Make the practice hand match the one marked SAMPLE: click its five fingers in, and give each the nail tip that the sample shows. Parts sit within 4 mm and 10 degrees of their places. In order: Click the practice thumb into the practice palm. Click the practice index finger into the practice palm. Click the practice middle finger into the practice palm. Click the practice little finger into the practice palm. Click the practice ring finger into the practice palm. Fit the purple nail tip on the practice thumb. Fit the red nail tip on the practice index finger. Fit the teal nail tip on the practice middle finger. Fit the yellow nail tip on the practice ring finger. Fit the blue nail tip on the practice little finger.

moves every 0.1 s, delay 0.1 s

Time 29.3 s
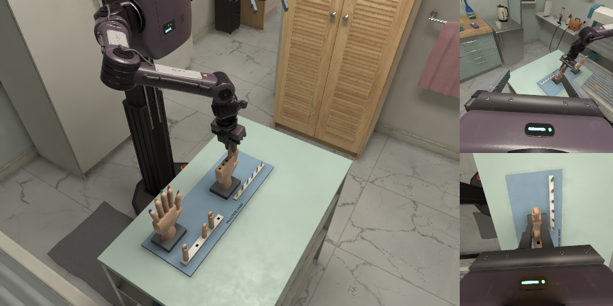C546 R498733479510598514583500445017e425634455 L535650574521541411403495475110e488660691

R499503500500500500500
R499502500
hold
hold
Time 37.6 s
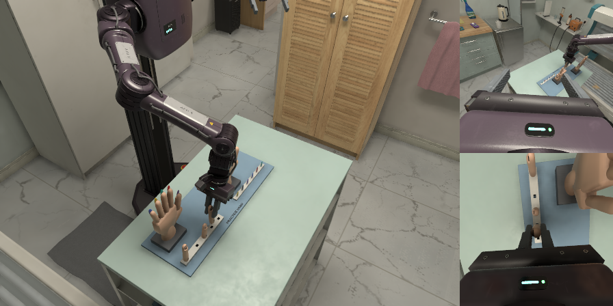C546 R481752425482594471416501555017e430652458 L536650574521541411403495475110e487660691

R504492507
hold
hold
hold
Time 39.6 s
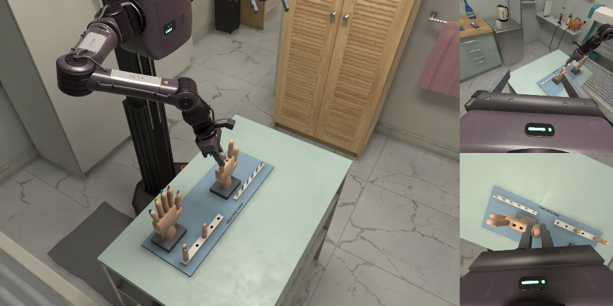C546 R492723459534594503509500400017e397636452 L536650574521541411403495475110e488660691

R501489524500452500500e514489500
R500490521500454500500
R499492519500457500500
R499494514500467500500
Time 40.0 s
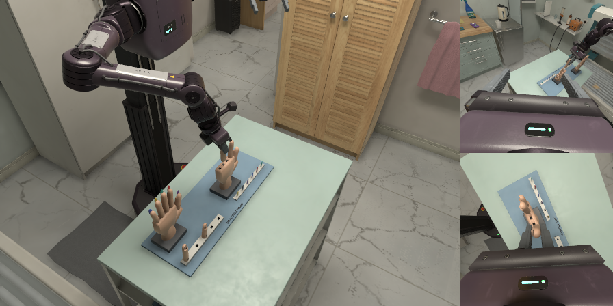C546 R492719468524594524571500430017e403631452 L536650574521541411403495474110e488660691

R498497508500479500500
R498498504500490500500
hold
hold
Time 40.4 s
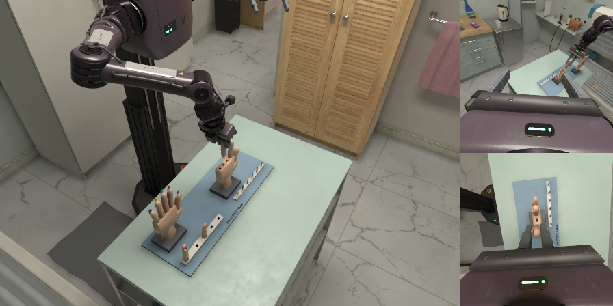C546 R492718470519594528583500445017e407630452 L536650574521541411403495474110e488660691

hold
R503504505
R506510509
R505514510
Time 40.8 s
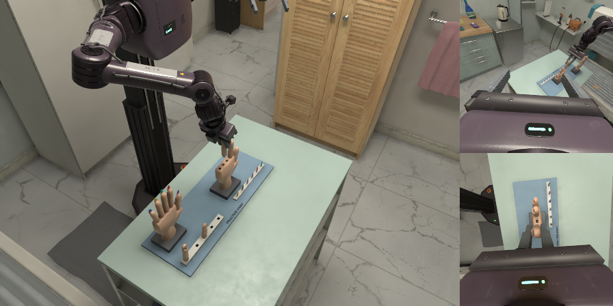C546 R493719472519594528583500445017e408630452 L536650574521541411403495474110e488660691

R503515507500500500500
R501512504
R499508501
R498505500
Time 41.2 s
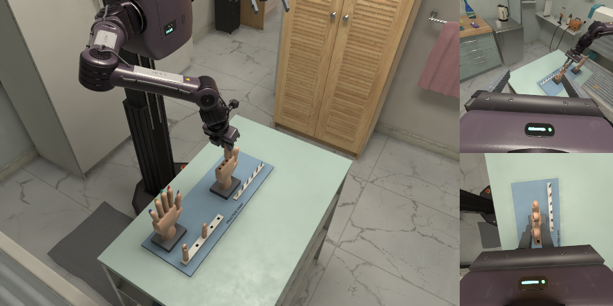C546 R495726474519594529583500445017e411633453 L536650574521541411403495474110e488660691

R498503500
R499503501
R499503501
hold
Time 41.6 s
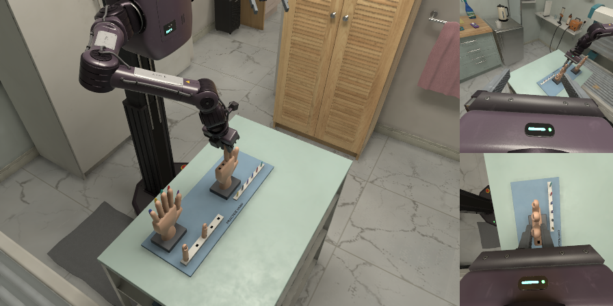C546 R495728474519594528583500445017e412633452 L536650574521541411403495474110e488660691

R499500500
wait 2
R499502500
R499505500
R499508501
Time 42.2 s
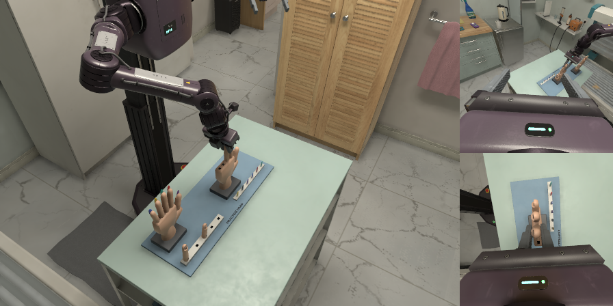C546 R495728474519594529583500445017e412634452 L536650574521541411403495475110e488660691

R499510502
R499510502
R499510501
R499506501
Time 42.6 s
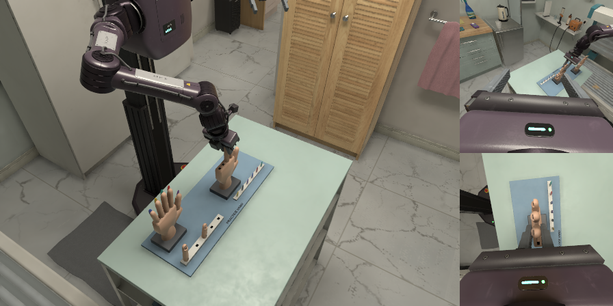C546 R495729474519594528583500445017e413634453 L535650574521541411403495475110e488660691

R498503501
R498502501
hold
hold
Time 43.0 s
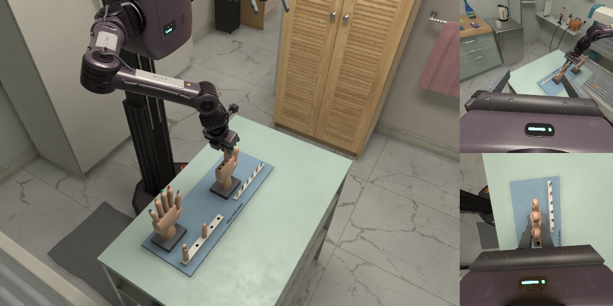C546 R495729474519594529583500445017e412634453 L536650574521541411403495474110e488660691

hold
R499500501
R499498500
hold
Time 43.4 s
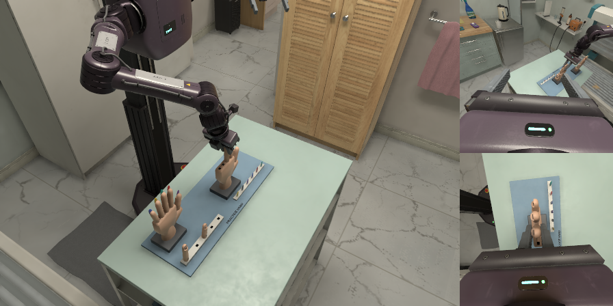C546 R495729474519594529583500445017e412634452 L536650574521541411403495474110e488660691

hold
hold
R499498501500500500512
hold
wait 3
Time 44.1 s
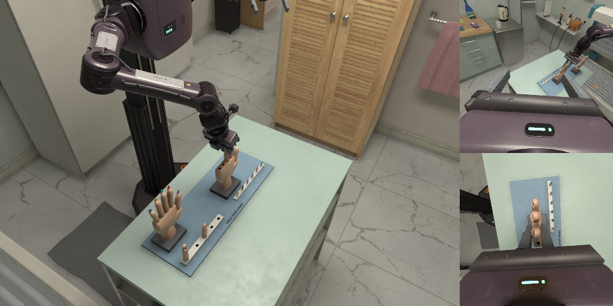C546 R495729474519594529583500445027e412634452 L536650574521541411403495474110e488660691

R498500500
hold
hold
hold
hold
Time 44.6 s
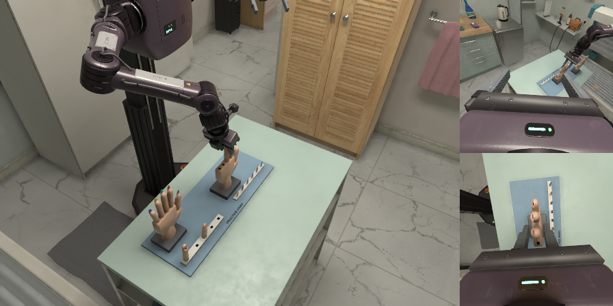C546 R495729474519594529583500445029e412634452 L536650574521541411403495474110e488660691

R497494499
R496487497
R495478494500504500500e492490500
R494474490499511500508
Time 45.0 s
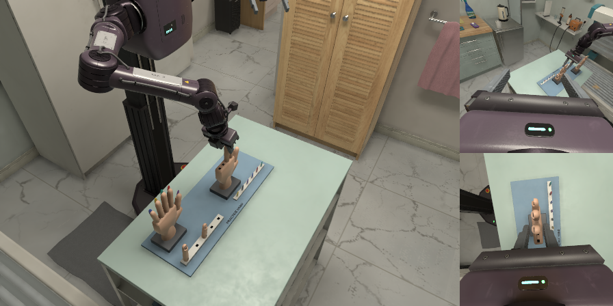C546 R494726473519594528583500444029e411633452 L536650574521541411403495475110e488660691

R495477488499524500500
R496483485500536501500
R497491481500544500500
R497498477500548499500
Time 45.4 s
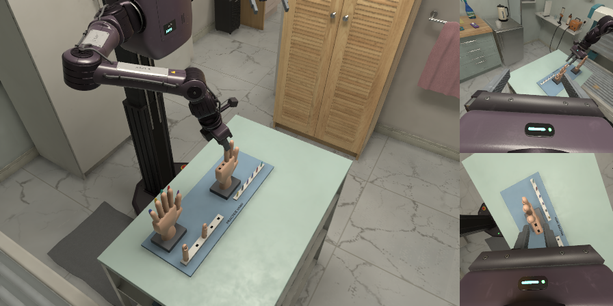C546 R492716465530594515544500410037e399632452 L536650574521541411403495475110e487660691

R495505473500550499500
R494510470500550499500e495504500
R493514467500550498500e502501500
R491518465499550498500
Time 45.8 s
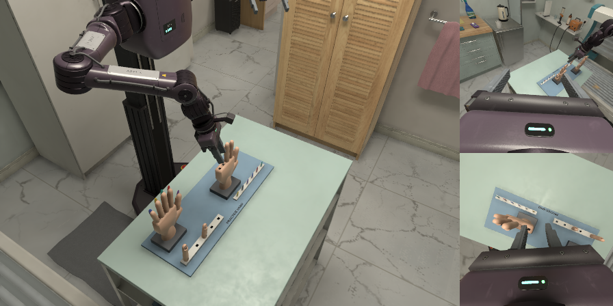C546 R490720454534594493480500402037e395634452 L536650574521541411403495474110e487659691

R490522465499550499500
R489525466499551499500
R487529466499551500500
R486532467500550500500
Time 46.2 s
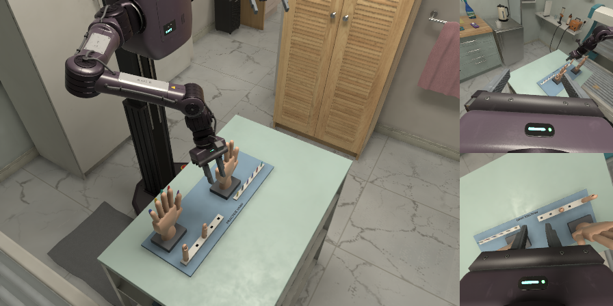C546 R486730438520593470417500444037e402637452 L536650574521541411403495474110e488660691

R486536469500550500500e541516504
R486538471500549500500e543519507
R486538474500546500500
R487536478501542500500
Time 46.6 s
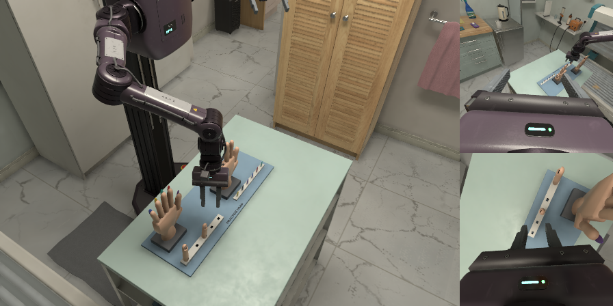C546 R480749423491593465403500524037e422647454 L536650574521541411403495474110e487660691

R490527485501531499500
R494516491500519499500
R496507496500509500500
R497501500500503500500
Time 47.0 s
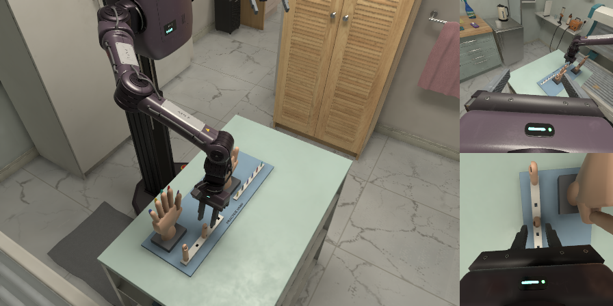C546 R477758418481594471416500555037e430654458 L536650574521541411403495474110e487660691

R499499501
hold
R499500500
R498506498
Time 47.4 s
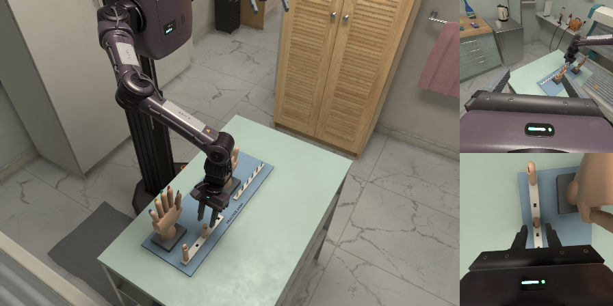C546 R477757418481594471416500555037e430654458 L536650574521541411403495474110e487660691

R497512496
R495518495
R495521494
R496517495
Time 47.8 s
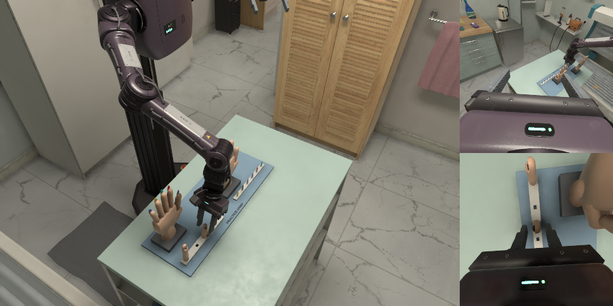C546 R476764416481594471416500555037e431657460 L536650574521541411403495474110e487660691

R497510497
R497505499
hold
hold
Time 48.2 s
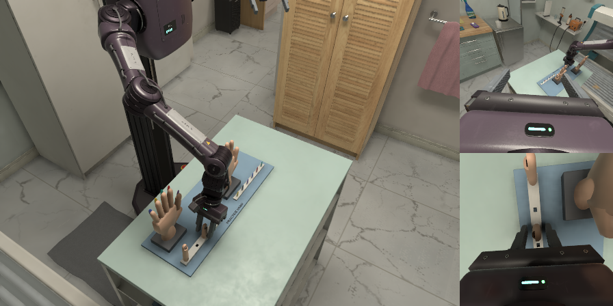C546 R475769415481594471416500555037e433661461 L536650574521541411403495474110e487660691

R499498501500499499463
hold
R499499500500500500500
hold
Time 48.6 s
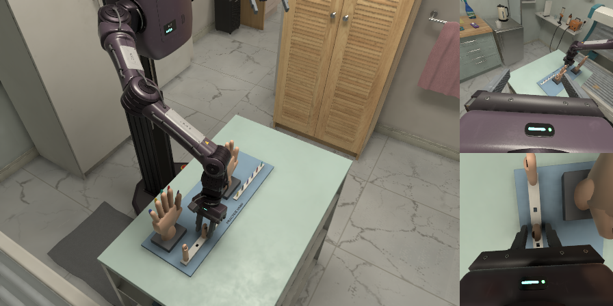C546 R475768415482594471416500554036e433660461 L536650574521541411403495474110e487660691

hold
hold
hold
hold
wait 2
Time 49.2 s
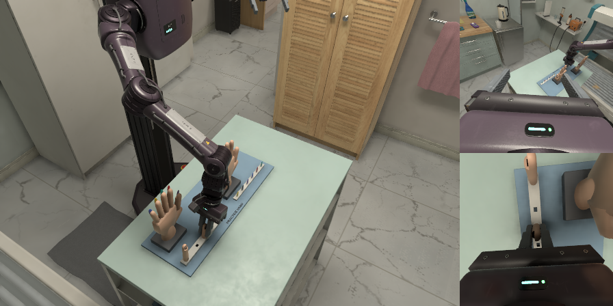C546 R475768415481594471416500554016e433660461 L536650574521541411403495474110e487660691

R499490501
R499481501
R501478503
R502480506
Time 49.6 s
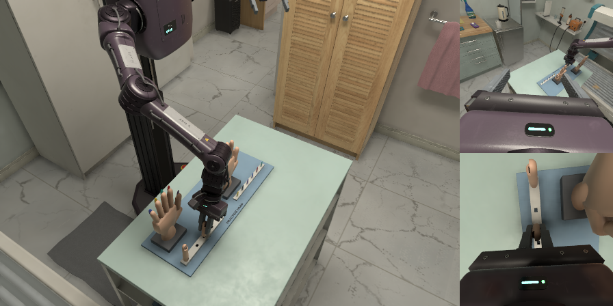C546 R475762415482594471416500554016e430657459 L536650574521541411403495475110e487660691

R504483509
R505487510
R503493508
hold
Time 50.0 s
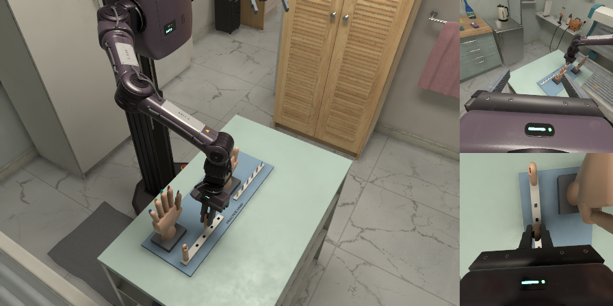C546 R477757418482594471416500554016e429654458 L536650574521541411403495474110e487660691

hold
hold
R500496503500492500500
R501493507500482500500e489489494
R503488513500469500500e478482490
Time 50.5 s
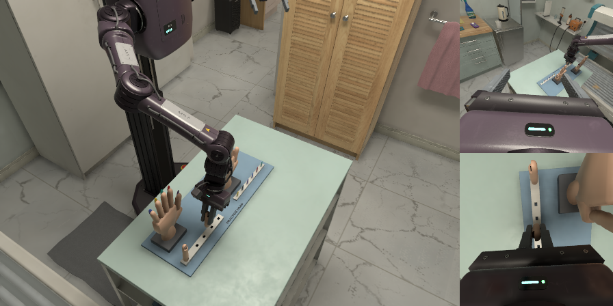C546 R478756419484594470412500547016e427652457 L536650574521541411403495475110e487660691

R505484519500456500500e470480489
R506481522500449500500
R507480524501447499500
R507481525501446500500
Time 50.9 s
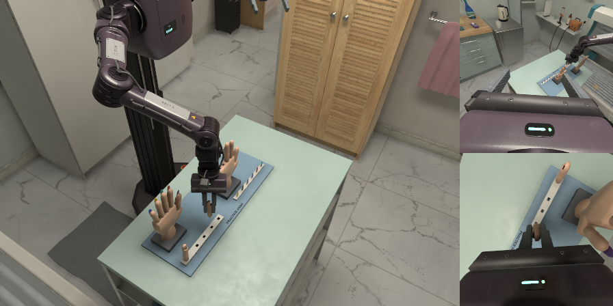C546 R481749428506594466402500481016e410643452 L536650574521541411403495475110e487660691

R507481526500445500500
R507480527500445500500
R506480527501445500500e478490501
R504480528501445500500e486491501
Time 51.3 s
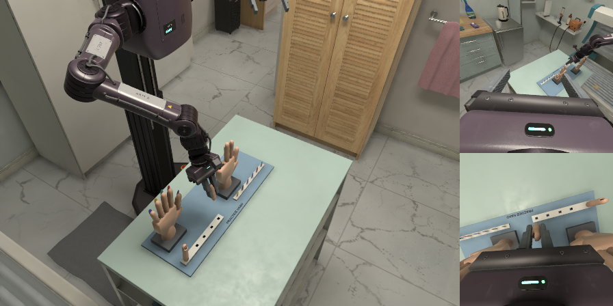C546 R484740439529594482448499415016e397638452 L536650574521541411403495475110e487660691

R504480528501445500500e494490501
R502481528500446500500
R502480528500446500500
R501481527500447500500
